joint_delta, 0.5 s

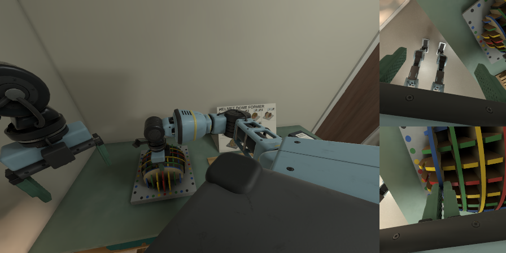R joints 86 51 -76 108 78 -93 5, 452 -260 154, 0 0 -100, 77 -64 0, 5. L joints 115 6 -78 86 -81 104 -98, 431 -31 358, 0 0 -100, 0 -100 0, 110. Torso joints 483. Base. Head -49 34. Camera 116 -66 624, 54 -62 -56, -75 -66 0

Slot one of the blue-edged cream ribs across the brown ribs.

R496499499498496503499495 B500500500
